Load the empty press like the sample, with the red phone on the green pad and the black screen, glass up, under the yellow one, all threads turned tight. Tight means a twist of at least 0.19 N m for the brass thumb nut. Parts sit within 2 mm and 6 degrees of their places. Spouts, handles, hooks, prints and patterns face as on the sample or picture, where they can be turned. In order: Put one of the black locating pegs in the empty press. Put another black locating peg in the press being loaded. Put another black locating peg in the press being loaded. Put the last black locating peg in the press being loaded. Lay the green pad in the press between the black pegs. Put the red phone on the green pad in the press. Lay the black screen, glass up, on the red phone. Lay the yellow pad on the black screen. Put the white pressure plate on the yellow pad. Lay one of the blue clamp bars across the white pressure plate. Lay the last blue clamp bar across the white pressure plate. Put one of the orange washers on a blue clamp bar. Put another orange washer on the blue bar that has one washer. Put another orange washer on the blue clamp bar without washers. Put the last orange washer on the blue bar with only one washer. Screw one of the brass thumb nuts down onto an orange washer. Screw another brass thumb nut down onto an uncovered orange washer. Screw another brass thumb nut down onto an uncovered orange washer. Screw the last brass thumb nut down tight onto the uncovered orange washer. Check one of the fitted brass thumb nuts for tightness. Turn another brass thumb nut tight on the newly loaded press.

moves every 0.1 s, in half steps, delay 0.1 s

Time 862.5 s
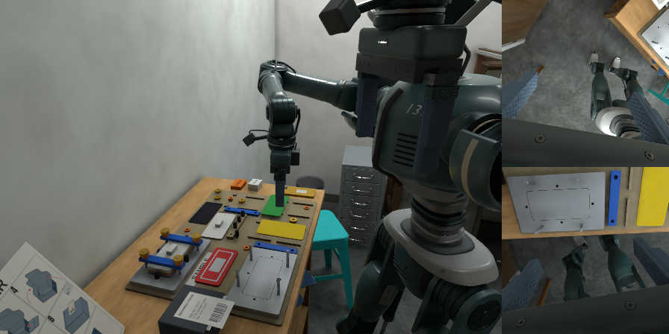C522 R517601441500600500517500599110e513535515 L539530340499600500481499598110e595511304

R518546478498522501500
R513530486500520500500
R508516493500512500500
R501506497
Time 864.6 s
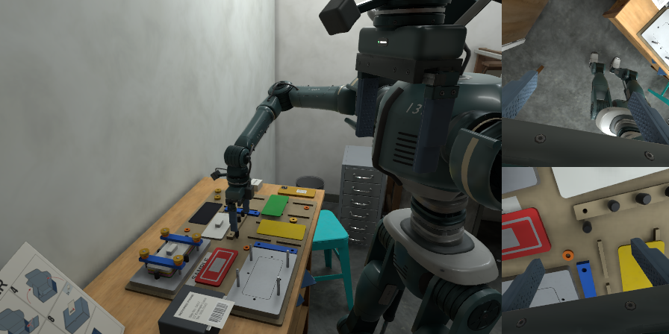C522 R484639479501600499531501595096e524552534 L539530340499600500481499598110e595511304

R496502505500500500460
R500500500500500500460
R499500498501500502460
R499500498501500502460
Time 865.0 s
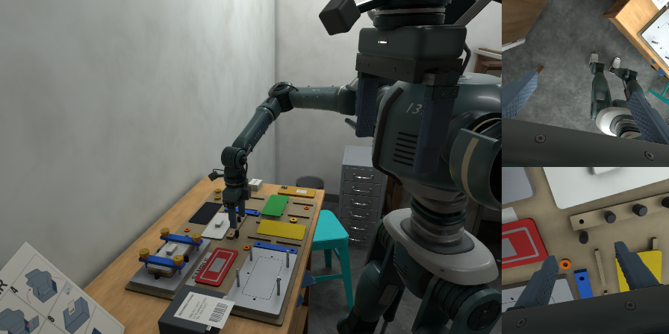C522 R483640481501600499531501595060e524552534 L539530340499600500481499598110e595511304

hold
hold
hold
hold
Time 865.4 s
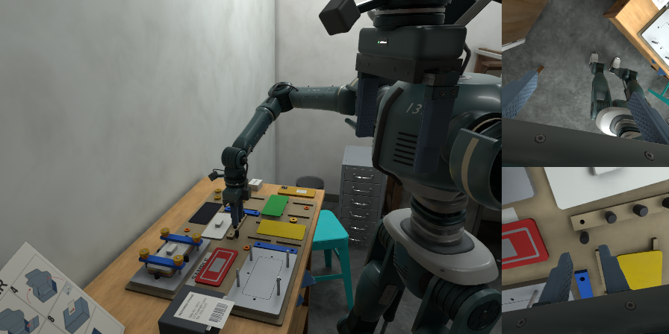C522 R483640480500600499531500595024e524552534 L539530340499600500481499598110e595511304

R497512502e493500492
R492526502
R492534502
R497536502
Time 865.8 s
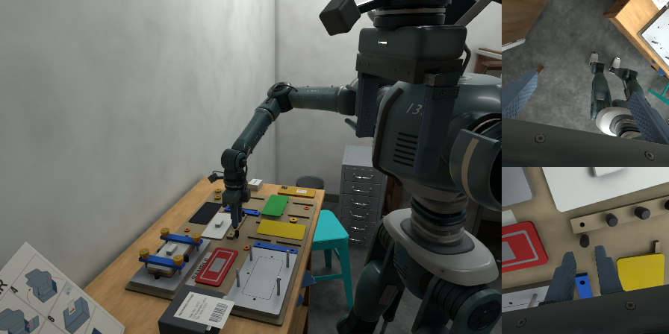C522 R482643481500600499531500595024e523553533 L539530340499600500481499598110e595511304

R498536501
R500534500
R502528499
R500520500499500498500
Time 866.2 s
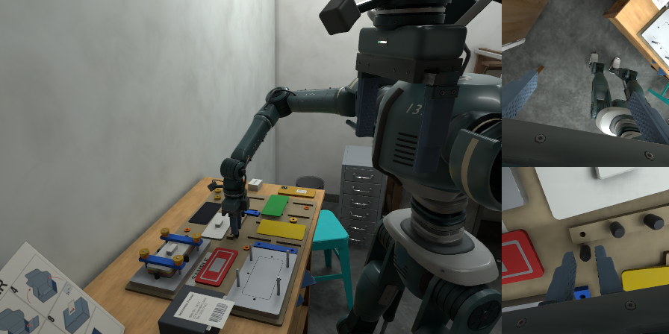C522 R482651481500600499531500595024e522557531 L539530340499600500481499598110e595511304

R500512500
R500504500500500500500
hold
hold
